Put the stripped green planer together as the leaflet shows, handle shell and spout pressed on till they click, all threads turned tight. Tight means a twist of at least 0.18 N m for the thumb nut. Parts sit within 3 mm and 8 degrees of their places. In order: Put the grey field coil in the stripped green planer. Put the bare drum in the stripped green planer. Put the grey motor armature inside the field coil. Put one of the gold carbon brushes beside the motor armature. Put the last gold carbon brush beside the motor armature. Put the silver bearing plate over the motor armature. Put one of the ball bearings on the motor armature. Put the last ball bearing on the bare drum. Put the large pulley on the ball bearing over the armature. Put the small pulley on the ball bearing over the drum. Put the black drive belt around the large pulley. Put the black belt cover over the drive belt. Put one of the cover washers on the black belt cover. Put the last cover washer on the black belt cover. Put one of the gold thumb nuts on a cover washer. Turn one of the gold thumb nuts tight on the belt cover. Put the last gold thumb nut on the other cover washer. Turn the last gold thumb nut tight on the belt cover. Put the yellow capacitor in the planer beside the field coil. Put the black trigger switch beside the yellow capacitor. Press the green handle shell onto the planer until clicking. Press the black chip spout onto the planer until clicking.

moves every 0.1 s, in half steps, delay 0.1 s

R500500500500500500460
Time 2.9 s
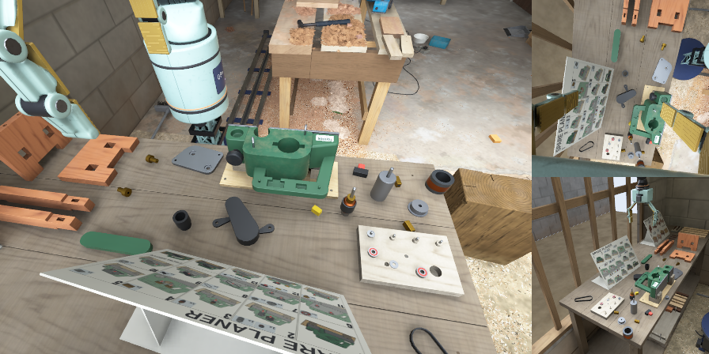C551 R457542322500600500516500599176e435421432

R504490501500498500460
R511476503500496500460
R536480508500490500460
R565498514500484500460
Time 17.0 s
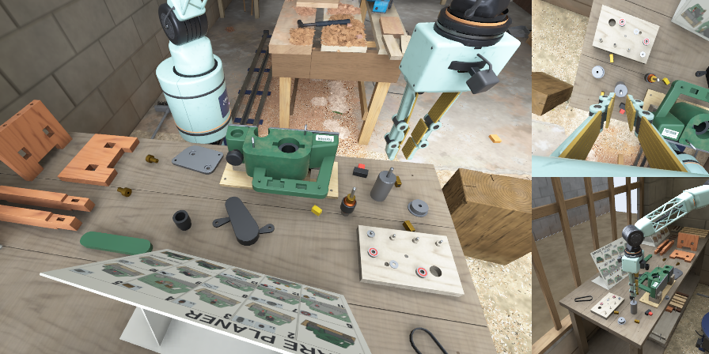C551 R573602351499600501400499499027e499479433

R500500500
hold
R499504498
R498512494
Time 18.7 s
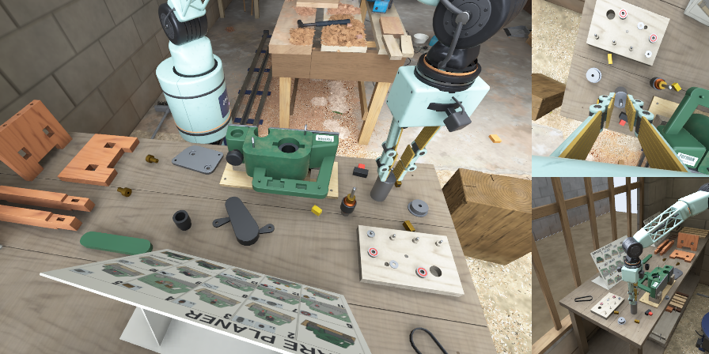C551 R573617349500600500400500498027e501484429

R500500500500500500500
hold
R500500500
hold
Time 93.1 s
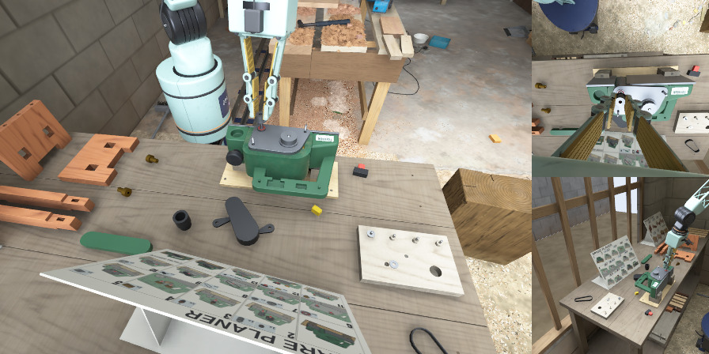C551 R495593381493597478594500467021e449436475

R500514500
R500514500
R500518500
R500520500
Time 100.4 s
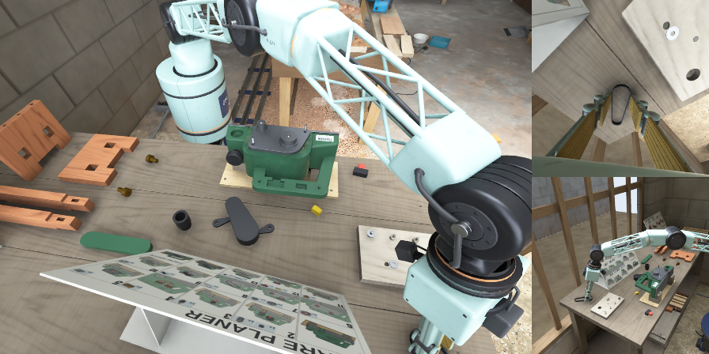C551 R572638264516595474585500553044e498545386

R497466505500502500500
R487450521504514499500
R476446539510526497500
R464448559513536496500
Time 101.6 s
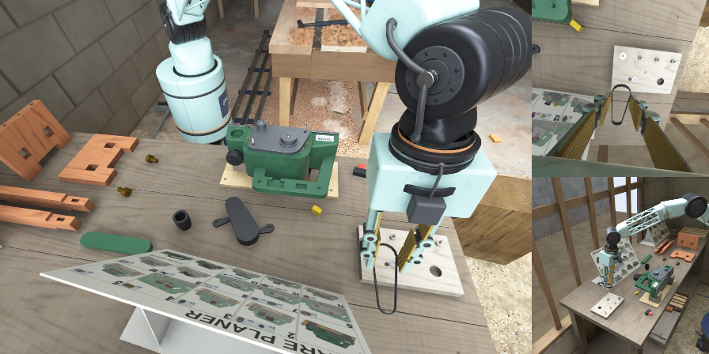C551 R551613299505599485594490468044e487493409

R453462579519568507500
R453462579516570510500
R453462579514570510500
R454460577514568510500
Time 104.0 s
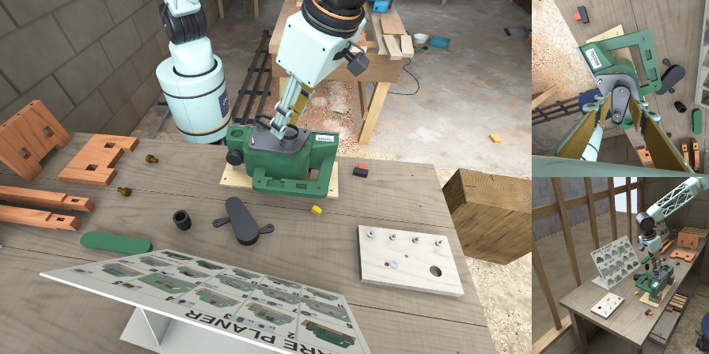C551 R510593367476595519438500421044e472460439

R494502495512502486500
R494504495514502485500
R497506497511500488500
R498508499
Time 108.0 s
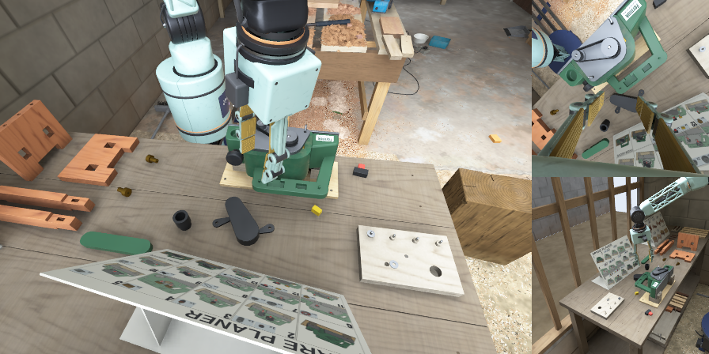C551 R493596338488599511565516425077e459463426

R476530461498430488500
R478534463498430488500
R479538465498428488500
R482544468497428490500
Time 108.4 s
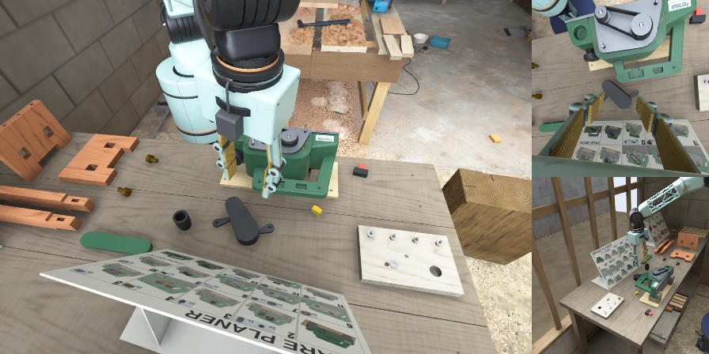C551 R488602330492599507594510466077e456466422

R484552474495430491500
R487560477495430491500
R488564483495432491500
R494564487495440491500
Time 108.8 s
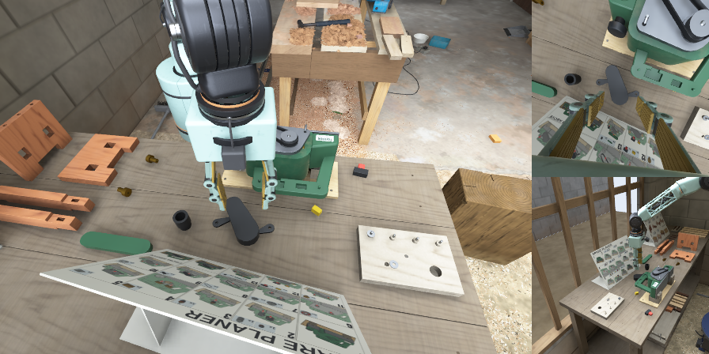C551 R485612325496600504599504511077e454468418

R498560494494452494500
R499550496495472497500
R500532500498488499500
hold
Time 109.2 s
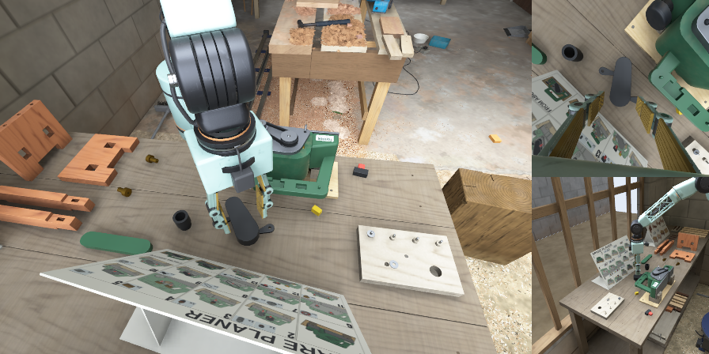C551 R485624323500600501590500544077e454472414

hold
R500498500
hold
R499506502
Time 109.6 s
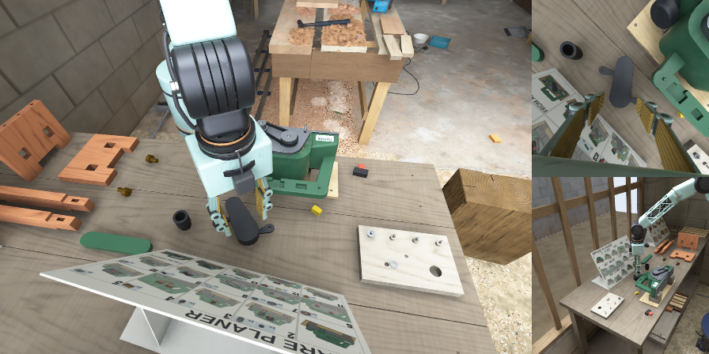C551 R484626323500600500589500545077e454472414

R496518507
R495532510500498500500
R495544510
R498546507
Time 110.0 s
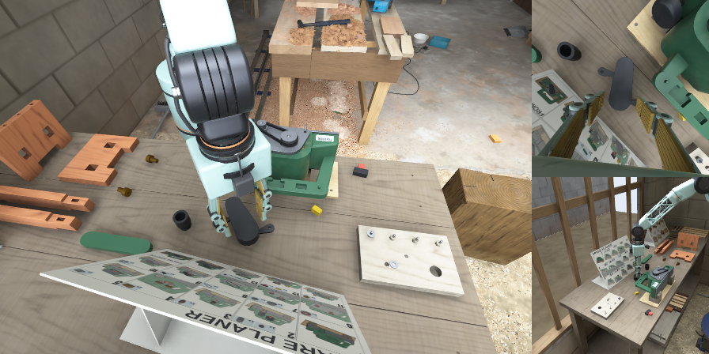C551 R484630324500600500589500546077e454474412

R499540504
R501526502
R498512501
hold
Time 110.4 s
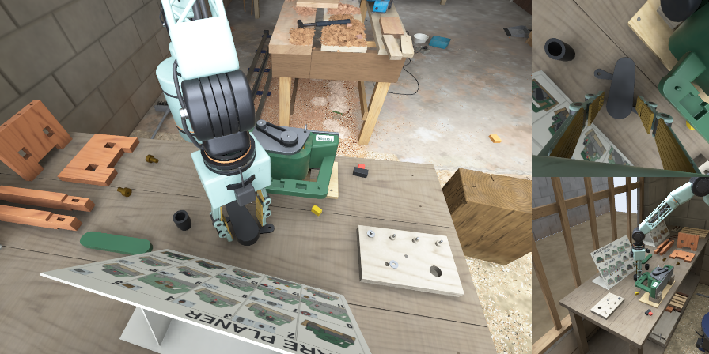C551 R484637325500600500589500546077e455476410

hold
hold
R500500500498500501460
R500500500498500501460
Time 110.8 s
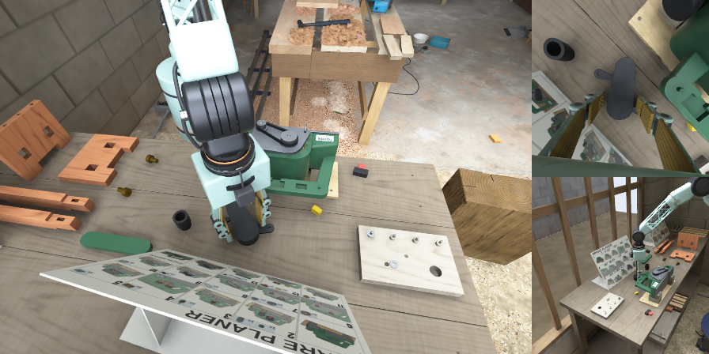C551 R483638325500600500589500546076e455476410

R502500499500500500460
R502500499500500500460
R500500500500500500490
R500500500500500500490
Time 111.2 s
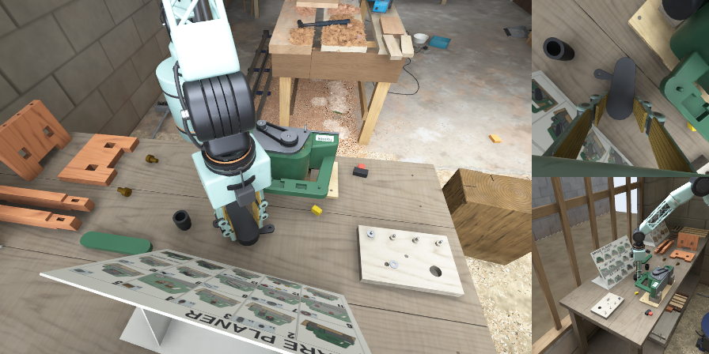C551 R484637325500600500589500546058e455476410

R499494498500500500490
R500480500
R500460500
R501436502500496500500
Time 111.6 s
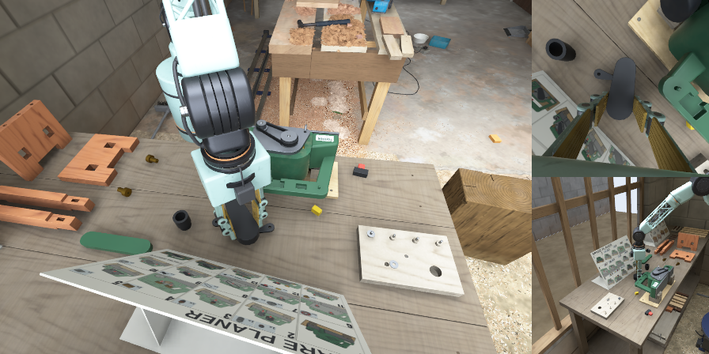C551 R483635325500600499589500546058e455475411

R501420504502492499500
R505404509502488499500
R509398514502486501500
R513394521502484501500
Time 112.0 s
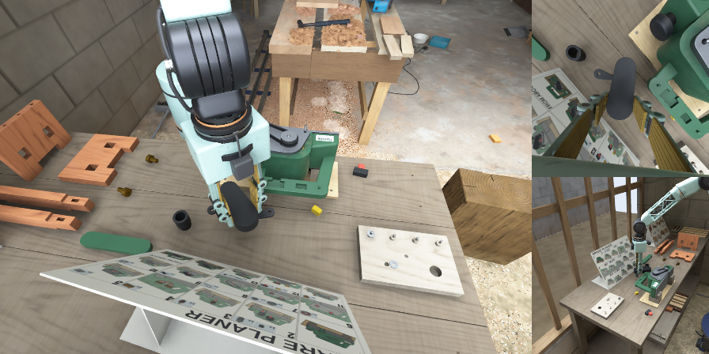C551 R484615327500600499585500553058e452465421

R520400530502482501500
R526406542502482501500
R536416556502482501500
R542434569502482501500
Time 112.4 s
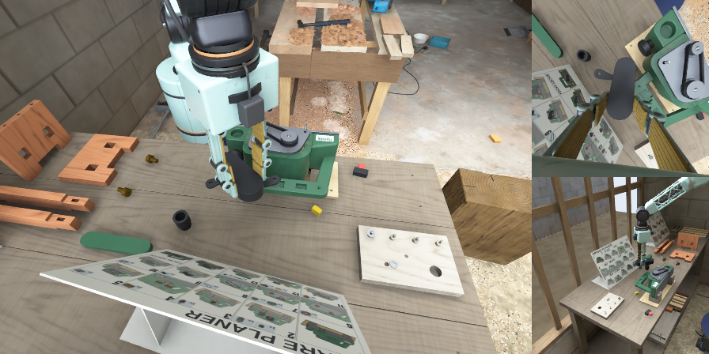C551 R489596335500600498578501563058e451456434

R549452579502480501500
R554470586504482499500
R557480591504482499500
R557486591504484499500
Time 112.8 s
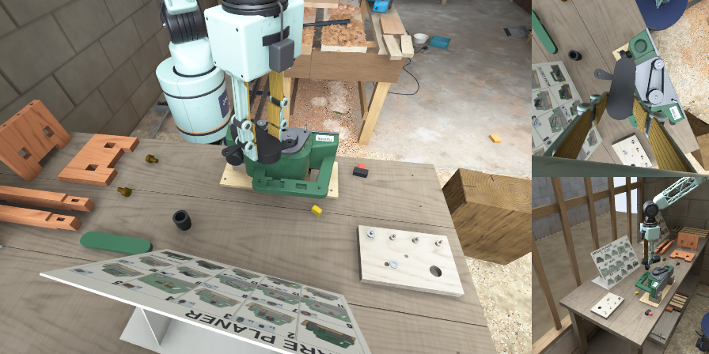C551 R500588352500600498569501573058e454449447

R554492586504486501500
R543508571504488501500
R530522551504492499500
R516530526
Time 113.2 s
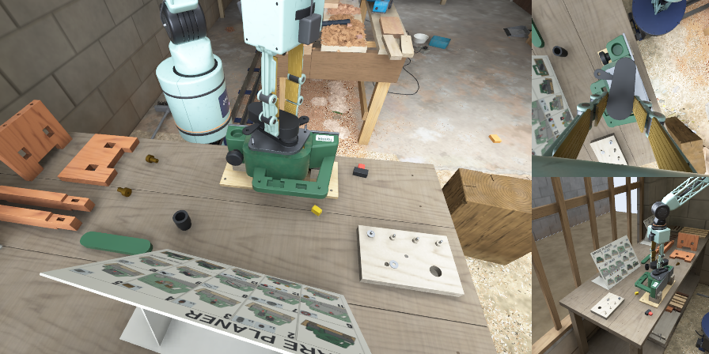C551 R508589366499600498562502578058e457445456

R507526508
R500516500
hold
hold
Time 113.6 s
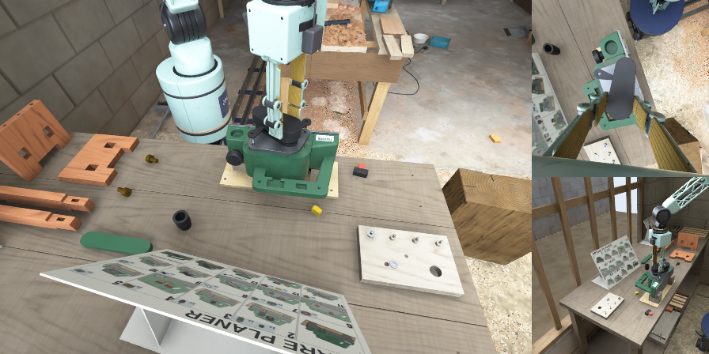C551 R509592368500600500562500578058e457446455

hold
R502506499
R502512501
R500516500
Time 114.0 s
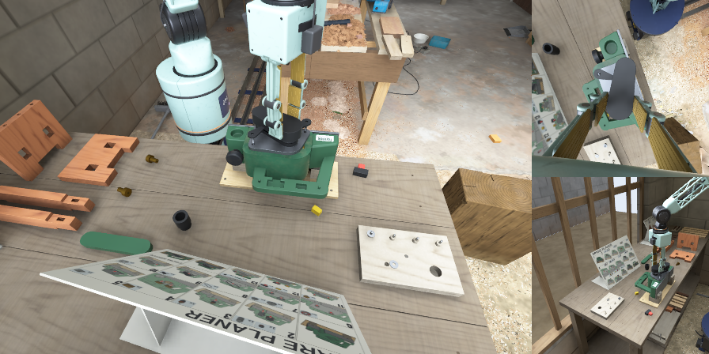C551 R509593368500600500562500578058e457446454

R500514500500498500500
R500518500
R501524502
R500524500
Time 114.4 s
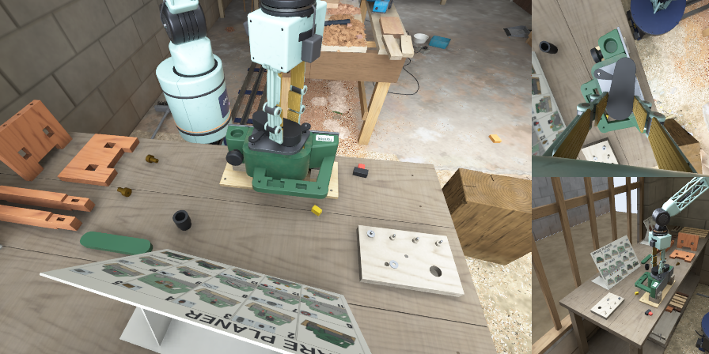C551 R509597368500600500562500579058e459448452

R500518500
hold
hold
R500502500
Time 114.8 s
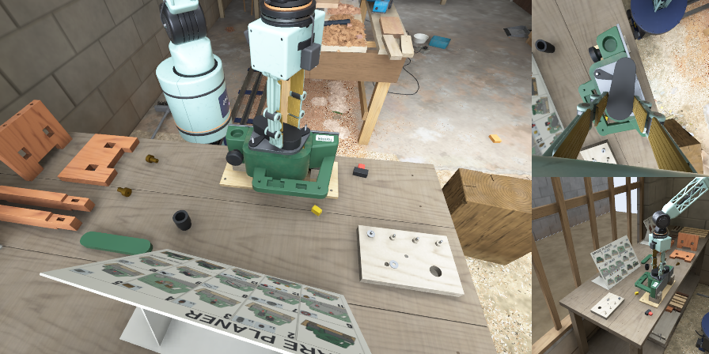C551 R509600368500600500562500579058e459448452

hold
R500502500500500500510
hold
hold
hold
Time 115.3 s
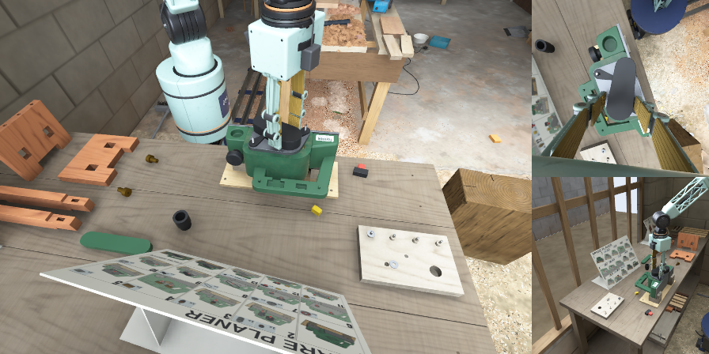C551 R509600368500600500562500579068e459448451

R500496500
R500482500
R501462498500500500460
R505442494
R516436485
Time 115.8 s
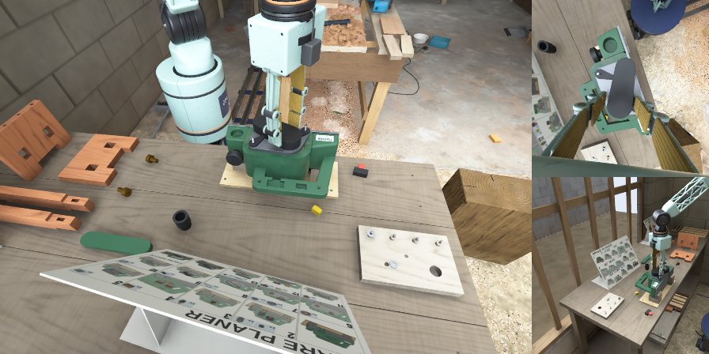C551 R509596368500600500562500579068e458447453

R540462460
R564500434
R578534420502502501500
R580542421
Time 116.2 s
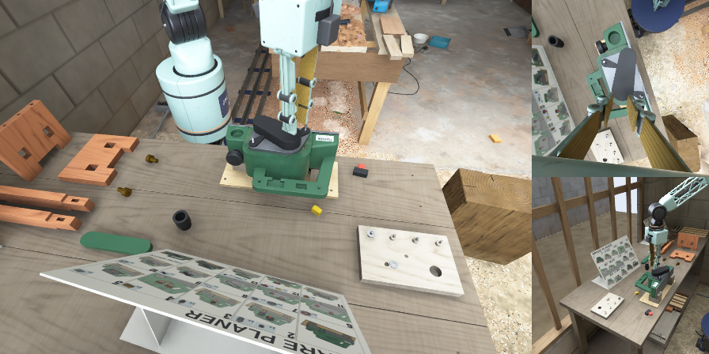C551 R517588360500600499562500579028e461449450

R582546420
R580546421
R580546419
R580546419
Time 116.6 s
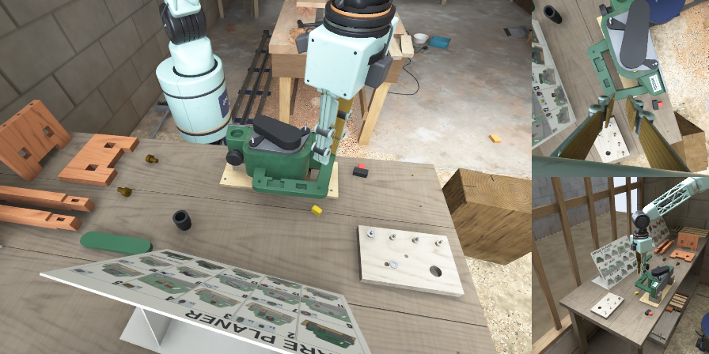C551 R535597343499600502562500578028e478468430

R580546421
R580546421
R577556424
R571568430495502497500
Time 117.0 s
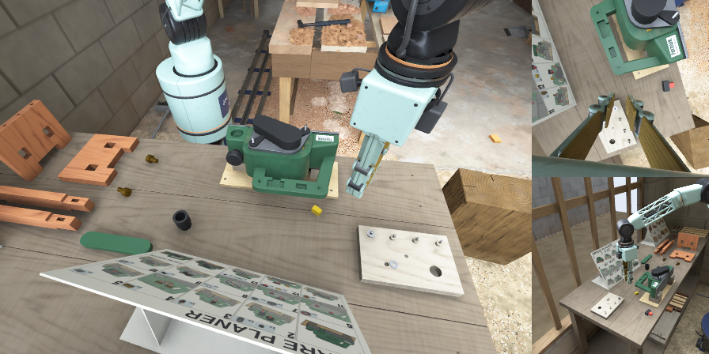C551 R549604329498600502562500578028e487482419

R551576449
R532580467
R514566485
R506548494
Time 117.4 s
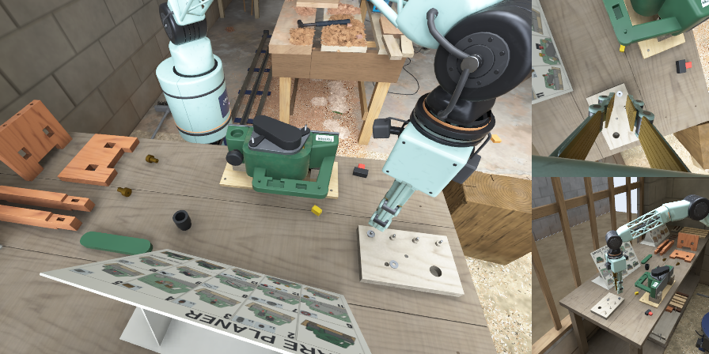C551 R560620317498600501563500578028e497502408

R502522499
hold
R500500500
hold
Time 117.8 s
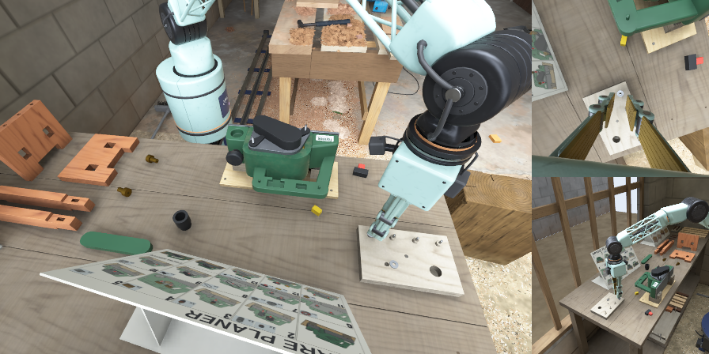C551 R560625317499600500563500578028e497502408

hold
hold
R496510501
R491522505
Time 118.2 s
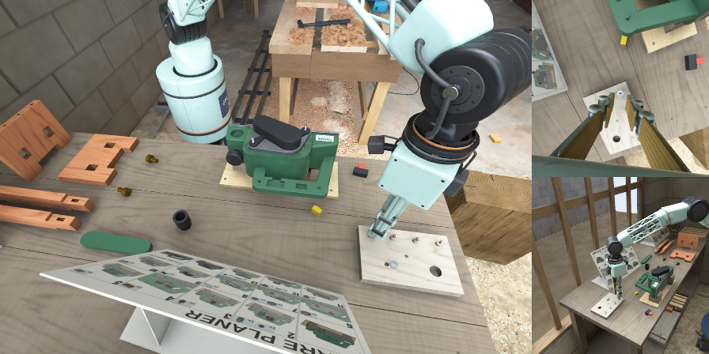C551 R560625317500600500563500578028e496501409

R489534505
R491536505
R497534503
R499524502
